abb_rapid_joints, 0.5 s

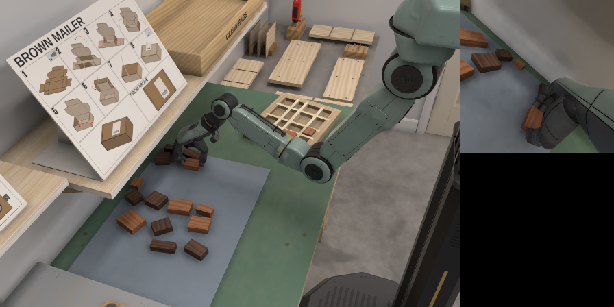R joints 10 22 90 11 -77 -17, 708 -56 37, 0 0 -100, 99 13 0, 46, tips 19 23 148, 31 88 150, 8 89 150, -14 49 73. Torso joints 621. Base. Camera 122 996 1050, 30 -71 -64, -93 -36 -3
MoveAbsJ [10.1,21.9,90.5,10.7,-76.9,-16.9], vmax, fine, tool0;
g_MoveTo 46.2;
Set_thumb [19.1,23.0,148.3];
Set_index [30.9,88.0,149.9];
Set_middle [8.1,88.6,149.5];
Set_ring [-13.6,48.6,73.5];
Set_torso [620.8];
Set_base [0.0,0.0,0.0];

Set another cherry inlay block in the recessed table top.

MoveAbsJ [10.2,22.3,93.0,10.2,-79.7,-15.7], vmax, fine, tool0;
g_MoveTo 31.3;
Set_thumb [21.6,52.0,141.3];
Set_index [29.1,72.4,146.2];
Set_middle [7.3,74.9,145.6];
Set_ring [-13.6,50.0,69.0];
